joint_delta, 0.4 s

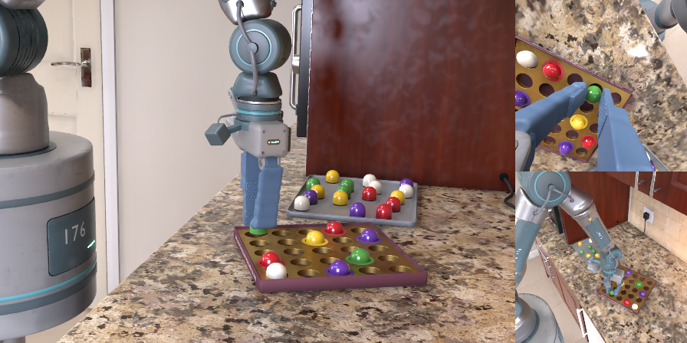R joints -1 30 127 0 24 -36, 453 7 50, -1 0 -100, -59 81 1, 24. Torso joints 285. Camera 727 -976 361, -26 94 -23, 96 27 2

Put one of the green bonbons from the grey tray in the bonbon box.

R498505498500497502499
